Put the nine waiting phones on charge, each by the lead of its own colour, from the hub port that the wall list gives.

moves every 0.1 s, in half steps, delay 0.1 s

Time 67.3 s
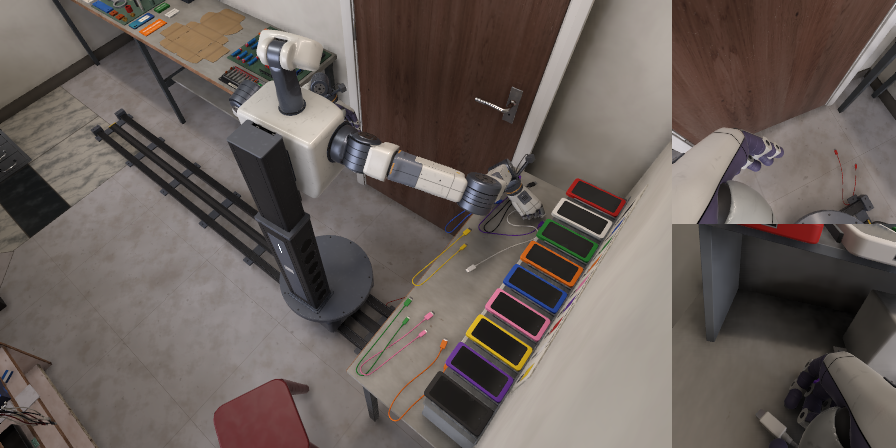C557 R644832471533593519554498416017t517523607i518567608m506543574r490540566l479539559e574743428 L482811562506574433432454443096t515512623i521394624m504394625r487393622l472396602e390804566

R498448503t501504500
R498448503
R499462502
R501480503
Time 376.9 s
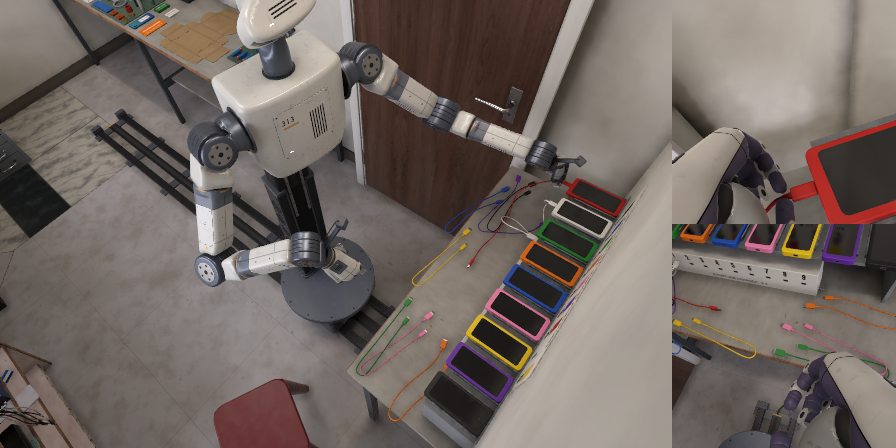C557 R485762395505574567568547443011t517529607i517566608m506543574r490540566l478539560e393755389 L659797474527593475442495419004t518467606i518439607m506456571r490459561l478460555e558742506

L495496504t500502499i500498500r500500502l501500502
L494492506i500501501m500500501r500500502
L493488508r500500502l501500502
L491484508r500500502l500500502e499498522
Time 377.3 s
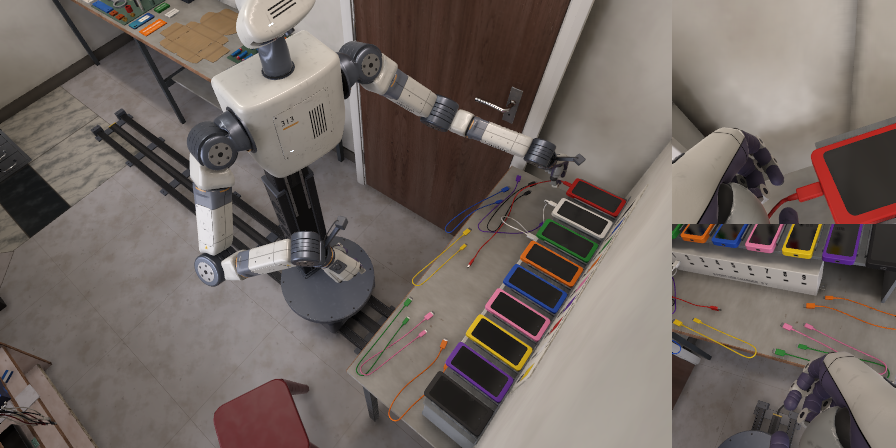C557 R484762395505574567568546443011t517529607i517566608m506543574r490540566l478539560e393755389 L658796475527593475442495419012t518472606i518434608m506456574r490459564l479461558e558742507

hold
L496496502r500501501
Lr500501501
hold
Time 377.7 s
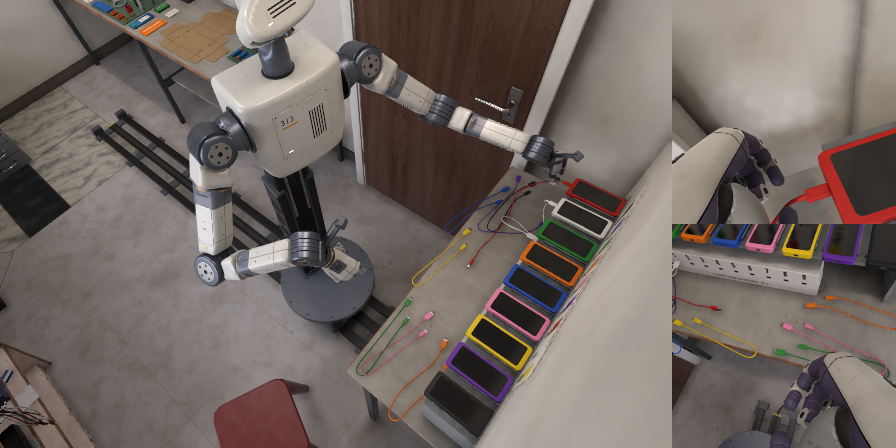C557 R484762395505574567568546443011t517529607i517566608m506543574r490540566l478539560e393755389 L657794476527593475442495419011t518472606i518434608m506456574r490459565l478461559e558742510

L497496501500502500500t499503500i499497499
L480472511498514499500
L458448517499526497500i500498500
L444448505499536497500
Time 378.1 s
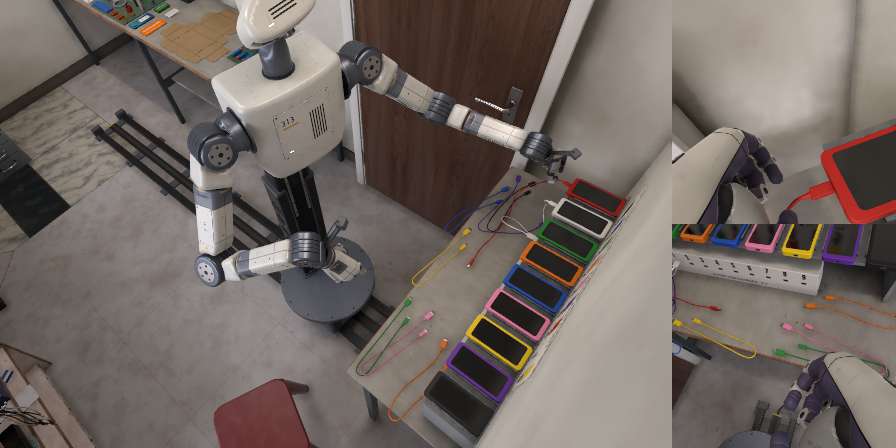C557 R485762395505574567568547443011t517529607i517566608m506543574r490540566l478539560e393755389 L654791477526593473437495423015t517474606i517432607m506456574r490460566l478461560e556742514

L438464483499540497500
L438484464498540499500
L439496453498538499500e480496544
L439502446498540499500e482494536
